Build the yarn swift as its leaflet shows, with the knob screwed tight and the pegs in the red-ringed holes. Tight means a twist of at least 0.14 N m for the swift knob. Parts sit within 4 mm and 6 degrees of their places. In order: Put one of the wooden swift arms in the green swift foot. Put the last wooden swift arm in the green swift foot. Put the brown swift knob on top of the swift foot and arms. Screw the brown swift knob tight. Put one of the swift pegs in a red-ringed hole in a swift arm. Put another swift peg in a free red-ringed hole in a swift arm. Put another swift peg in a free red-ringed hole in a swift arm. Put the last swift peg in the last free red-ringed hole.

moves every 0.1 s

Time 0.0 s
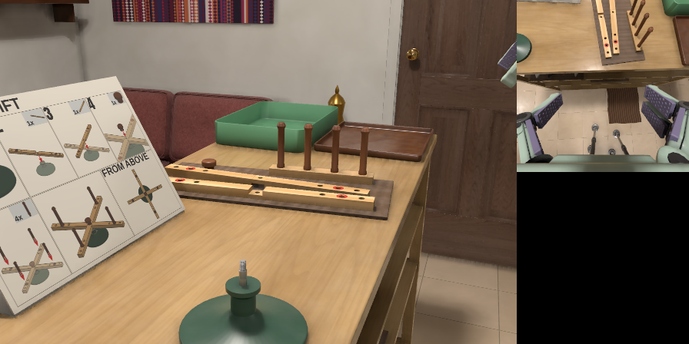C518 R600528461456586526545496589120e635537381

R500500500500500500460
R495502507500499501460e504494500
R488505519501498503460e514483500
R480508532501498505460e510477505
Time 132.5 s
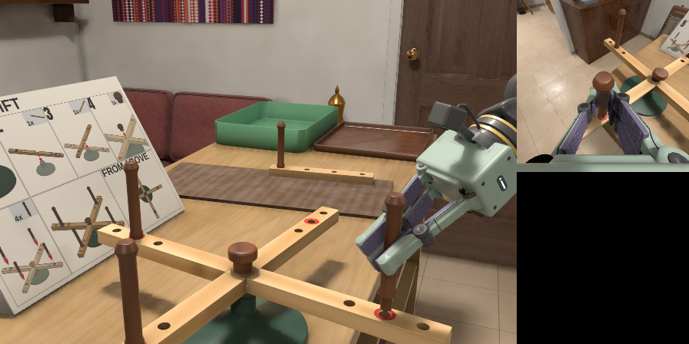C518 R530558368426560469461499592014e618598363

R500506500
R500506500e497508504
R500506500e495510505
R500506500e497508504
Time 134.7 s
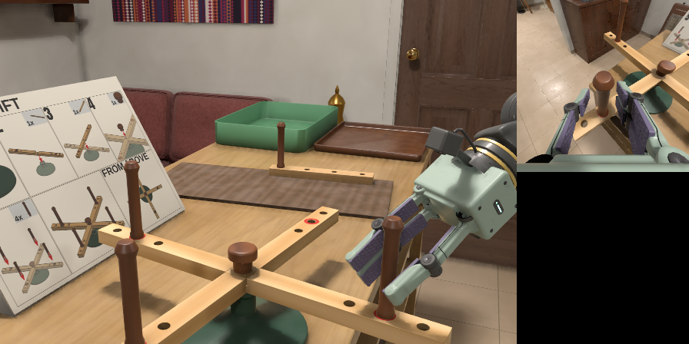C518 R530564368426560469461499592044e617606367

R511488505500508500500
R518479509500513500500e500493496
R523474511500516500500e497490496
R523474516500517500500e499487494
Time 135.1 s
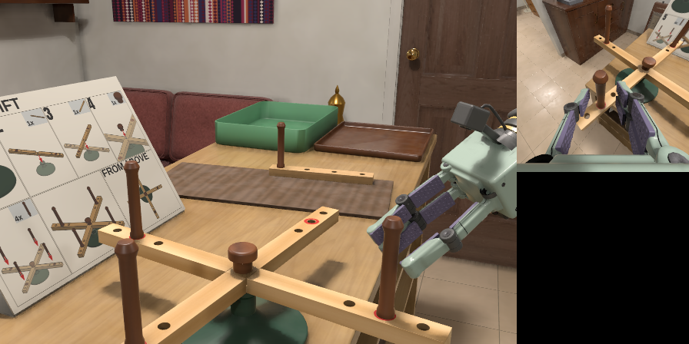C518 R537557371422560481476499597044e617603365

R521475523500518500500e503483492
R514481535500516499500e504481491
R504490547500512499500e501482493
R496498555501508500500e498483495
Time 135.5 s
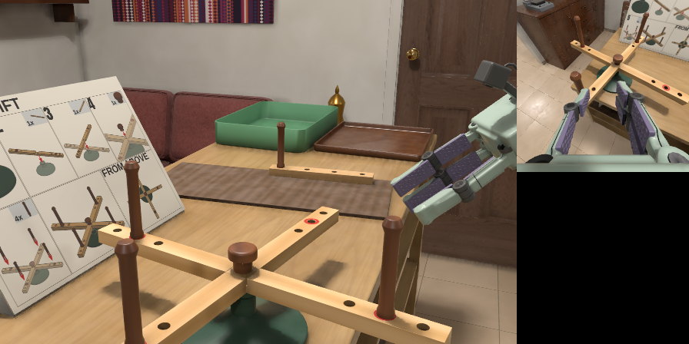C518 R543549384420560498497500600044e618596362

R493501558501506500500e498480494
R493502557500505500500e498476493
R493501558500506500500e497470493
R493502557501506500500e499465493
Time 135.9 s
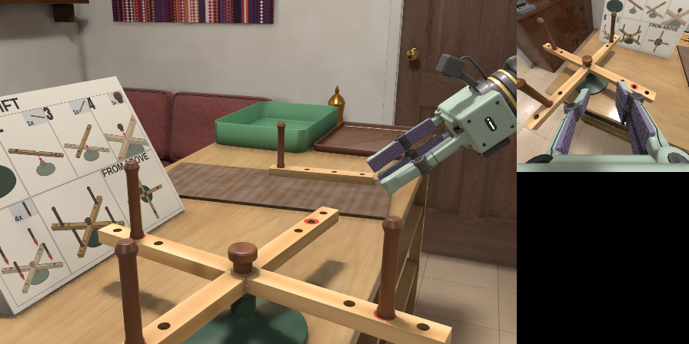C518 R541550408420560504505500600044e617586360

R493502558501506500500e497460494
R493502558500506500500e489459498
R493502558500506500500e475465505
R492502559501506500500
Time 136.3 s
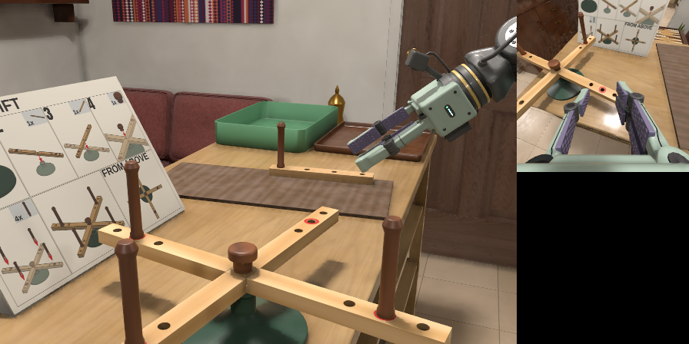C518 R538550432421560510512500599044e612569359

R492502558501506500500
R493502558500506500500
R493502558500506500500
R493501557500506501500
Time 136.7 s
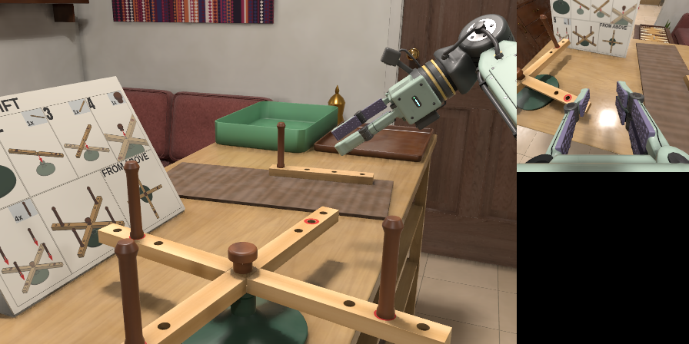C518 R535551455422561516520500598044e595558367

R493501558501506501500
R493501557501506500500
R493501558500506500500
R493502558500505500500
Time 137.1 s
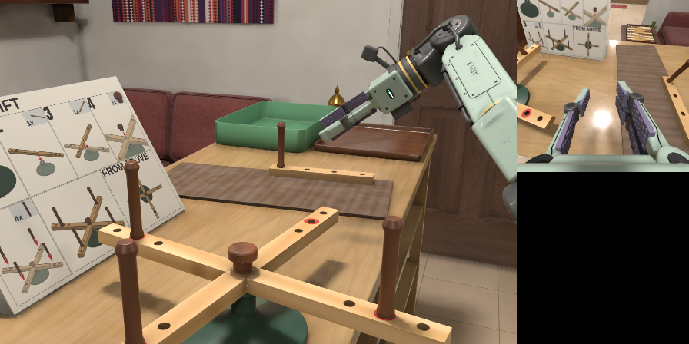C518 R532552479424561522527500596044e579548381

R493502558500505501500
R492501558500506501500
R493501557500506500500
R493501558501506500500e475492546
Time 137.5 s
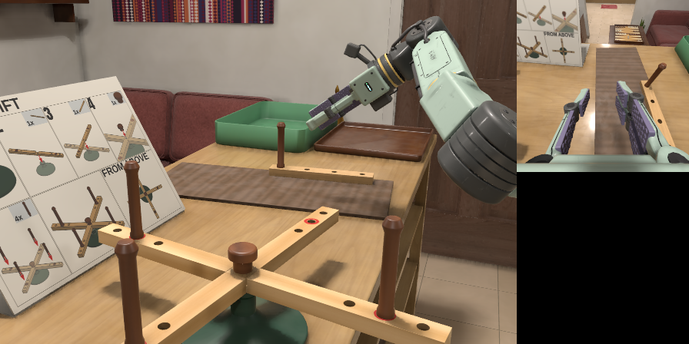C518 R530553503425561527534500594044e566540400

R493502557501506500500e475501548
R492502557501506501500e478502549
R492502557500506501500
R492502556500505501500
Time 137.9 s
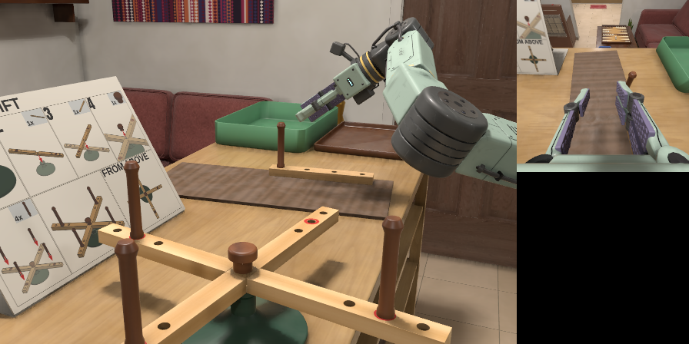C518 R527553526428561533541500591044e558539420

R492504555500505500500
R491509545501504500500
R489516528501503500500
R490516514
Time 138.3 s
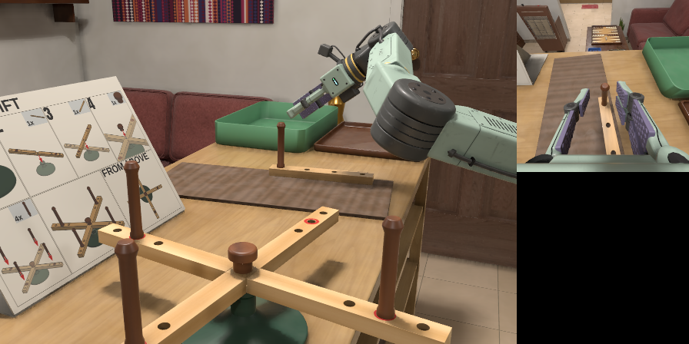C518 R524557545430561537546500589044e554540435

R494509505
R498502501
hold
hold
